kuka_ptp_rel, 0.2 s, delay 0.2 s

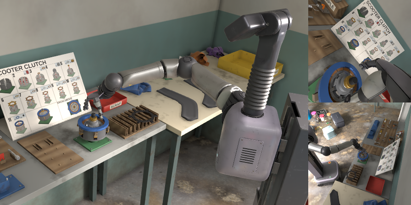R joints 106 45 62 78 69 61 -106, 638 -265 144, 1 0 -100, 85 -52 0, 81, tips 13 -10 103, 20 89 104, 6 89 105, -8 34 55. Torso joints 761. Base. Camera 219 1015 919, 12 -88 -47, -98 -18 10

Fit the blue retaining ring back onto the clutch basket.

PTP_REL {A1 -0.75, A2 -0.32, A3 -0.34, A4 -0.34, A5 -0.44, A6 -0.77, A7 0.63}
